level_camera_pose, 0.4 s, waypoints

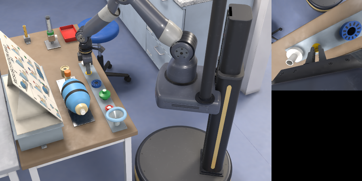R -260 1191 1555, 1 100 0, 22 0 -98, 14. Base. Camera 1214, 0 65 76, 100 1 0
R435798639501600500522500402014 B500500500

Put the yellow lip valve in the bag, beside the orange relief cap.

R434792638501600500522500402011
